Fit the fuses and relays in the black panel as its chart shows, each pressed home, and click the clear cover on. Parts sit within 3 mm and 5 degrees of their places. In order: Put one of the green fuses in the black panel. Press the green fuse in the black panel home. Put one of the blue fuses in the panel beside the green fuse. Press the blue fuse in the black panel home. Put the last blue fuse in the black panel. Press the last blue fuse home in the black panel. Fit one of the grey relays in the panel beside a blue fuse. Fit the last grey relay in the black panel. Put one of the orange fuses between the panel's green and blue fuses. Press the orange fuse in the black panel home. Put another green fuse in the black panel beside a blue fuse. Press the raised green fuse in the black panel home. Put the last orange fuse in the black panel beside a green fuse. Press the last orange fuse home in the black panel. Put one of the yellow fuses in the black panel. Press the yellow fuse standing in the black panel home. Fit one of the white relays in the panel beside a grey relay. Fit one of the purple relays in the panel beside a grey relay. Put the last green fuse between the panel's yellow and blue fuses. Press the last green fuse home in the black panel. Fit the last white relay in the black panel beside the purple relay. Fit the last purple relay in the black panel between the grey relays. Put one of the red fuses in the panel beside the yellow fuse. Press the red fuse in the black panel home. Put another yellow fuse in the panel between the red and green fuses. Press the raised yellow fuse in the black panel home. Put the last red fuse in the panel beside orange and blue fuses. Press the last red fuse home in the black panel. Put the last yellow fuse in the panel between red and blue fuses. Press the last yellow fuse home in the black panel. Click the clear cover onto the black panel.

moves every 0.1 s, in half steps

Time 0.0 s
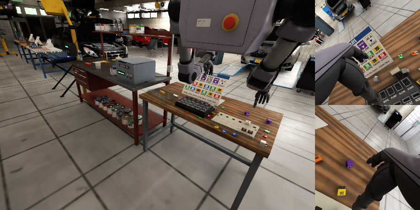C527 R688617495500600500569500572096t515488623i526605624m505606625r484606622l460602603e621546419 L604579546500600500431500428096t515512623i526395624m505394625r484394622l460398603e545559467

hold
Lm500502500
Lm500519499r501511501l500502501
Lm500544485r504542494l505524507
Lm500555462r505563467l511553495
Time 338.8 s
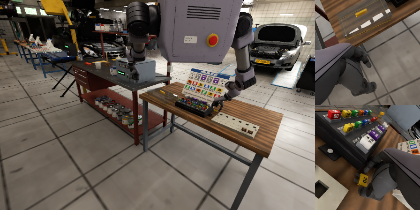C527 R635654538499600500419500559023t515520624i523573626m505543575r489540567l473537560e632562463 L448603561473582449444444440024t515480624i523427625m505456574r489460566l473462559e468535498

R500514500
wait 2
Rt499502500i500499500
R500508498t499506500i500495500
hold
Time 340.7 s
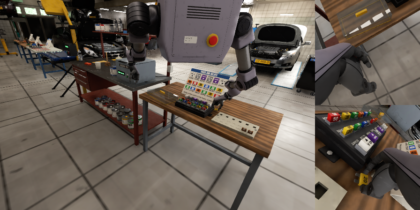C527 R635650538500600500419500558012t514526624i522564625m505544568r489540559l473537554e634562460 L447603561473582449444444440024t515480624i523427625m505456574r489460566l473462559e468535498

R494422471499476496500t503510498i499491497m500500497r500501497l500501498
R491438443499456494500t503509498m500500497l500501498
R486458417497434494500i499492498
R482476408497426496500t502509498m500501498r500501499l500501499
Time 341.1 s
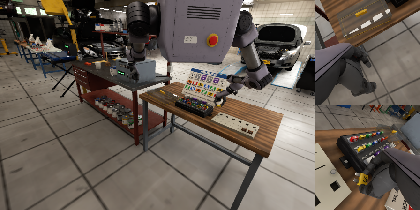C527 R633637526505600500404505529013t516526624i522565625m505544564r488541557l473538552e644556448 L448603561473582449444444440024t515480624i523427625m505456574r489460566l473462559e468535498

R484484407498426498500r500502499
R486490403496422501500m500501499l500501499
R486496405494424503500
R487504409493426507500t501508499i499492498l500501499
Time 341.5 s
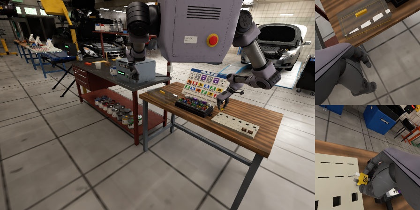C527 R630634506505600502404506473014t516526624i522565625m505545563r488543556l472540551e648553441 L448603561473582449444444440024t515480624i523427625m505456574r489460566l473462559e468535498

R487516413494430509500l500501500
R493542440495452507500
R496564470496476503500t502506498i500494498
R496562491t502505499i500495499m500500501r500500501l500499501
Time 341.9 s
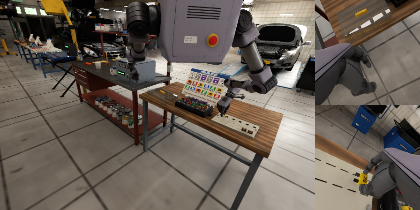C527 R628642492500600500420500440014t516526625i522565625m505545563r488543556l472540551e640560438 L448603561473582449444444440024t515480624i523427625m505456574r489460566l473462559e468535498

R497544496498498500500t502503499i500497499m500499503r500499503l500499502
R500528500t501506499i499494499m500499504l500499502
R500518500t500507499i499492498m500500502
Rt500509498i499491497m500501499r500500499l500500499
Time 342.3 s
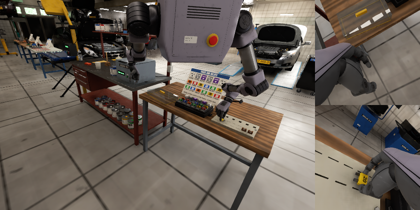C527 R628650492500600499420499440014t516525624i522565626m505544566r488542558l472539553e635564441 L448603561473582449444444440024t515480624i523427625m505456574r489460566l473462559e468535498

Rt501508499i499493498m500501498
R500502500t501507498i499495498
hold
Rt501505499i499496499
Rt501501500i500498500
Rt500499500i500500501
Rt500499500i500501500
Rt500499500
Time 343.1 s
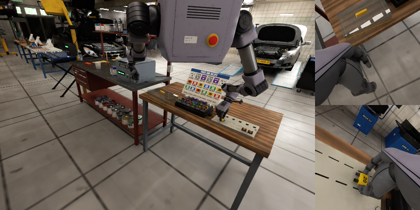C527 R628650492500600500420500440016t516524624i522566625m505545564r488542557l472539552e634564441 L448603561473582449444444440024t515480624i523427625m505456574r489460566l473462559e468535498

Rt500499500
Rt500497500i500503500
Rt500494500i501508500m500499503r500499503l500499502
Rt500493500i501509500m500499505r500499505l500499505
Rt499493501i501510501m500499507r500498506
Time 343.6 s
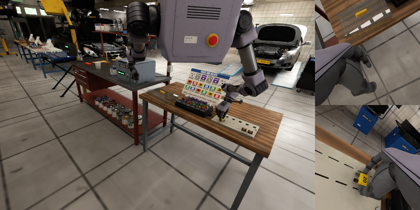C527 R628650492500600499420499440020t516522624i523571625m505544567r488541560l473538554e634564441 L448603561473582449444444440024t515480624i523427625m505456574r489460566l473462559e468535498

Rt499493501i501507501m500500506r500499505l500499505
Rm500500504r500500504
R502500500t498493500m500500503r500500502
R502490502t498492500r500500501l500500501
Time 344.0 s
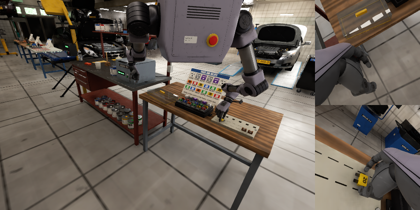C527 R628650492500600499420499440024t516521624i523576626m505544573r489540565l473538559e635564440 L447603561473582449444444440024t515480624i523427625m505456574r489460566l473462559e468535498

R502478502i500501500
R500468500t500501500i500497500
R500464500499502496500t501508499i499494499m500500499
R496470503490516480500t501502500i500499500m500499500
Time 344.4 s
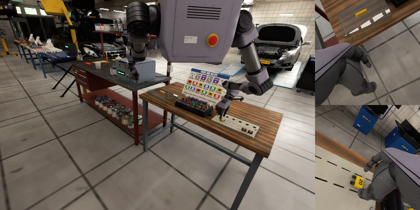C527 R628643492501600499420501440026t515518624i523574626m505544574r489540566l473538559e639561438 L448603561473582449444444440024t515480624i523427625m505456574r489460566l473462559e468535498

R494478503482534461500t501501500i500499500m500500501
R489488504480544451500t500507500i499492499m500500499r500500499l500500499
R491490506481548445500t500500501i500499500m500501500r500500501l500500501
R493494507483550442500t500503500i500497500r500500501l500500501
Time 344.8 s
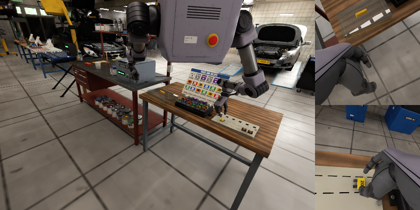C527 R628639492532593481409524465019t515522624i522569625m505543574r489540565l473538559e632566437 L448603561473582449444444440024t515480624i523427625m505456574r489460566l473462559e468535498

R493496507487550443500t500497500i500504501
R493496505491550441500
R495498505495550442500
R497500505499550441500
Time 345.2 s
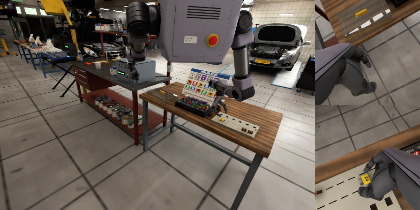C527 R627638492556571456420560496023t515520624i523573626m505544574r489540566l473538560e617573440 L448603561473582449444444440024t515480624i523427625m505456574r489460566l473462559e468535498

R499500504501548441500
R499500504505550440500
R499500504511546441500
R499500504515546438500
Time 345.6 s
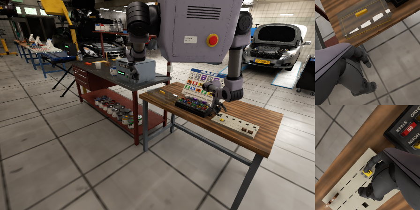C527 R628637493561546436458588523024t515520624i523573626m505544574r489540566l473538560e605576443 L448603561473582449444444440024t515480624i523427625m505456574r489460566l473462559e468535498

R498500502519544439500
R500500502525542440500
R502500502529538439500
R502500502533536441500
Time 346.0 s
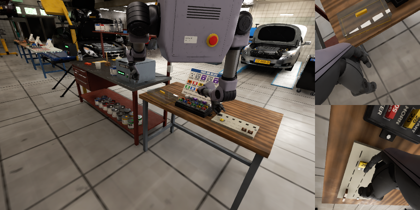C527 R627636493555532423511589545024t515520624i523573626m505544574r489540566l473538560e596577444 L448603561473582449444444440024t515480624i523427625m505456574r489460566l473462559e468535498

R500498502538532444500
R500498500542528445500
R502500498547526446500
R500500498551522447500
